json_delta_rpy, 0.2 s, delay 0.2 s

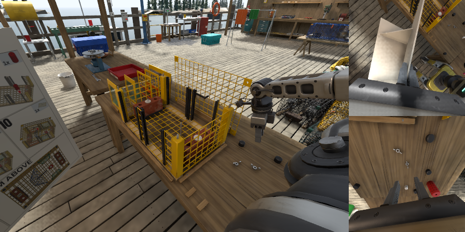R 231 -619 923, -23 -7 -97, 26 -97 1, 38. L 362 128 1300, 19 -29 -94, -83 -56 0, 3. Base. Head -40 36. Camera 107 -56 1357, 62 -52 -59, -64 -77 0

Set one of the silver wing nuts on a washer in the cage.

{"right": {"position": {"x": -1.1, "y": -1.0, "z": -47.0}, "grip": 0.32}, "left": {"grip": 0.00}}
